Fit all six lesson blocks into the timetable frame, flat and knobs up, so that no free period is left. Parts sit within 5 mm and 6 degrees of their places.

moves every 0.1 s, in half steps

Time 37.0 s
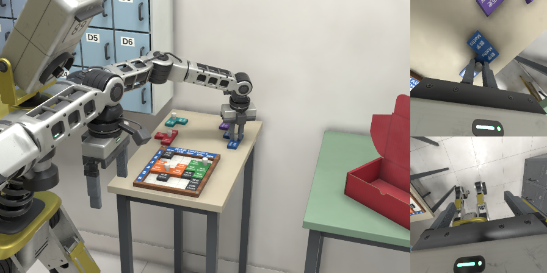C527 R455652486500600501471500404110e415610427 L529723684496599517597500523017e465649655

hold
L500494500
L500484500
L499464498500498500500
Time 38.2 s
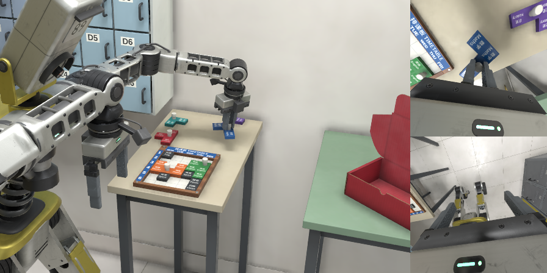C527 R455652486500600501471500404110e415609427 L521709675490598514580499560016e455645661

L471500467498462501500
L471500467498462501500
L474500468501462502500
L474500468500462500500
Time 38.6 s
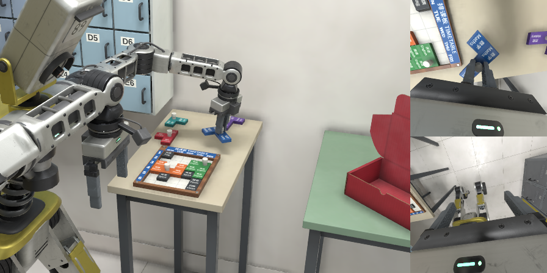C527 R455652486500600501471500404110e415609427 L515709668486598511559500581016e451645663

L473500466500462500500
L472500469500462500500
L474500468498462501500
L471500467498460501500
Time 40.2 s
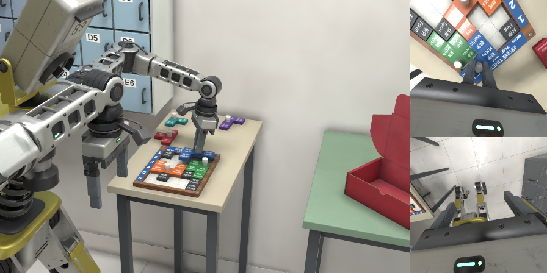C527 R455652486500600501471500404110e415610427 L497716647484599496473500596016e438645668

Le502502499
hold
L500500500
hold
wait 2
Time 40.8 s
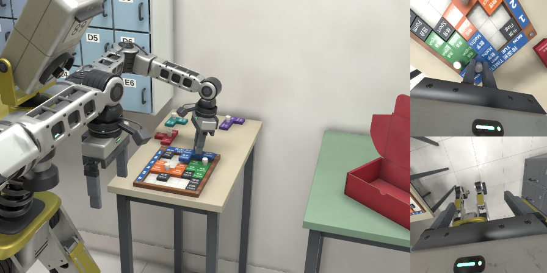C527 R455652486500600501471500404110e415610427 L497717647484599496473500596016e438646668

L498500501500502500500
L496500501
L496502501500502500500
L498504501
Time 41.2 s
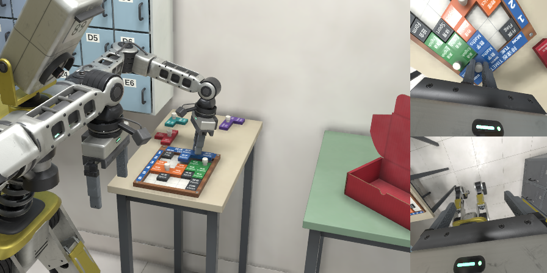C527 R455652486500600501471500404110e415610427 L496717647484599496474500597016e438646668

L500504500
L500506500
L500508500
L500508500
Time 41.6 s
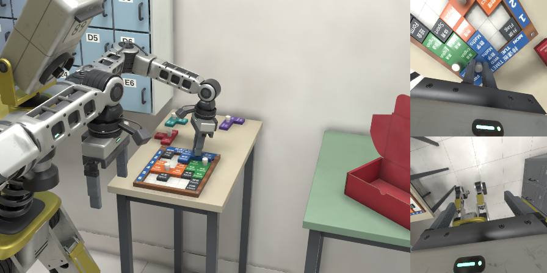C527 R455652486500600501471500404110e415610427 L496719647483599496474500597016e438646668

L500510500
L502512499
L502510499
L502508499
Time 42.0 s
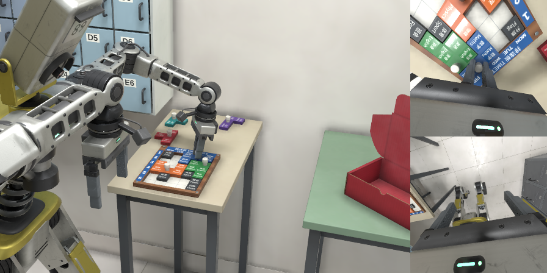C527 R455652486500600501471500404110e415610427 L496721647483599496474500597016e439646667

hold
L500502500
hold
hold
L500500500500500500510
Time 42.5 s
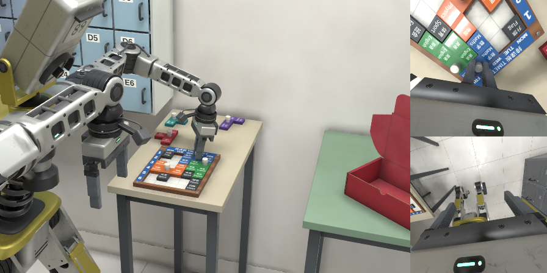C527 R455652486500600501471500404110e415610427 L497722647483599496474500597022e439646667

L500500500500500500507
hold
hold
L500496500
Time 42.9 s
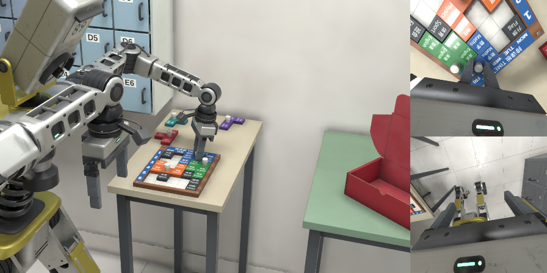C527 R455652486500600501471500404110e415610427 L496722647483598496474500597023e439646667

L500486500
L497468503
L493448511501502502500
L485446526499508504500
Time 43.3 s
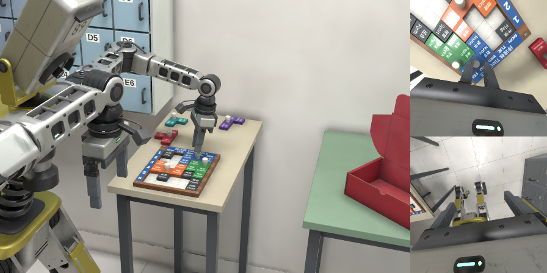C527 R455652486500600501471500404110e415610427 L495713648483598496476500597023e437645668

L471462549498512507500
L458480567499514509511
L451494578499514509500e461506504
L447500581499514509500e461510502
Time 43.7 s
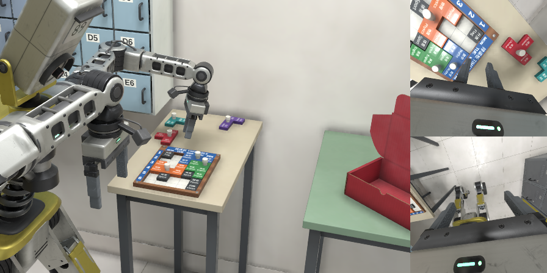C527 R455652486500600501471500404110e415610427 L486709664476597497486500599034e429646669

L448500583499516511500
L450502582499516511500
L449506580501514510500
L457512570500514508500
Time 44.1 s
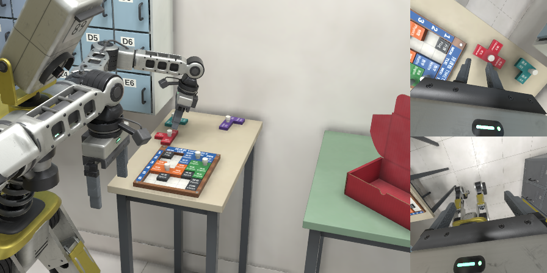C527 R455652486500600501471500404110e415610427 L475710681469595499497500600034e423646669

L465520557500514508500
L478522536
L492516515501504502500
L499508502
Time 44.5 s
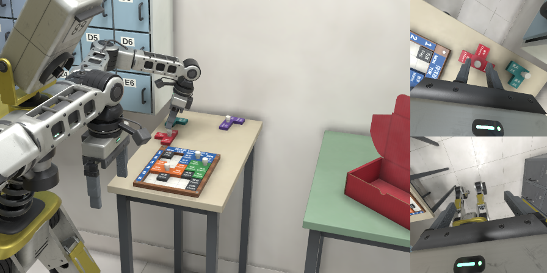C527 R455652486500600501471500404110e415610427 L471714688466594501503500600034e422645669

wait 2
L500500500
hold
L500506500
L500516500
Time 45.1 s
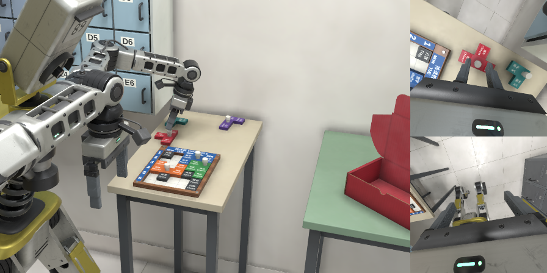C527 R455652486500600501471500404110e415610427 L471715688466594501503500600034e422645669

L500526500
L500532500
L500528500
L500518500
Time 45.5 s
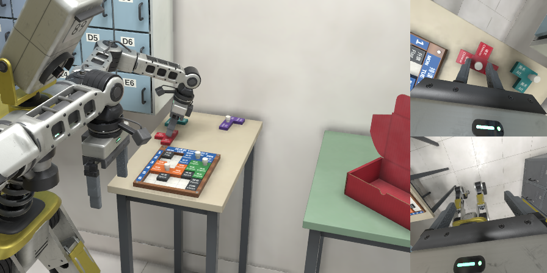C527 R455652486500600501471500404110e415610427 L471721688466594501503500600034e424645669

L500510500
hold
hold
L500500500500500500466
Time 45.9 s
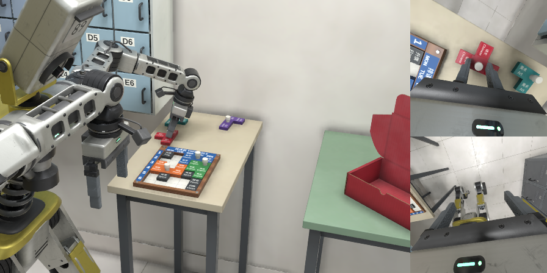C527 R455652486500600501471500404110e415610427 L471722688466594501503500600034e425645669

hold
hold
hold
L500498500
L500490500
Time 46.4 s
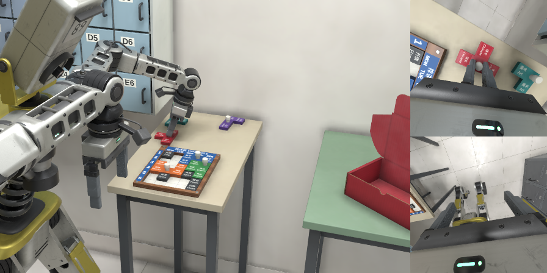C527 R455652486500600501471500404110e415610427 L471722688466594501503500600016e425645669

L500476500
L500452494e485506500
L503436482
L506446458
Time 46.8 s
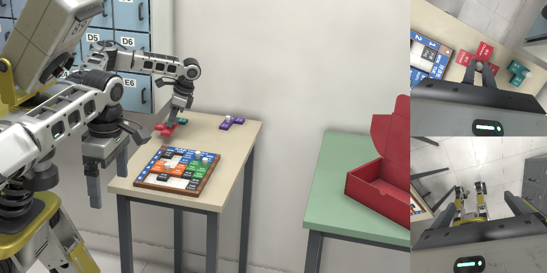C527 R455652486500600501471500404110e415610427 L472711685466594501503500600016e422646669

L510468436501502502500
L511486421
L513496412
L514500410
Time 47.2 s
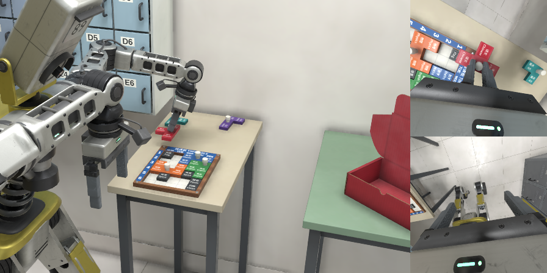C527 R455652486500600500471500404110e415610427 L474708667466594502504499600016e422645669

L514500410498502499500
L515500412e527504498
L514502416500502500500e533504498
L510508430e530504497
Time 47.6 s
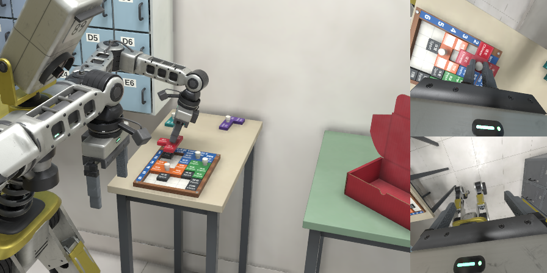C527 R455652486500600501471500404110e415610427 L477709648466594503506499600016e427645669

L508516450
L504528474
L501534491
L500526500
